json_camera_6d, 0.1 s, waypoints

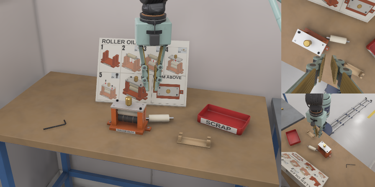R 40 -36 1184, -1 89 46, 100 -4 9, 19. Camera 721, 0 -89 -46
{"arm": {"position": [0.040, -0.036, 1.184], "rotation": [-0.092, -0.456, 0.885, 0.996, -0.036, 0.086], "gripper": 0.019}}

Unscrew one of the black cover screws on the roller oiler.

{"arm": {"position": [0.041, -0.035, 1.183], "rotation": [-0.091, -0.459, 0.884, 0.996, -0.041, 0.081], "gripper": 0.019}}
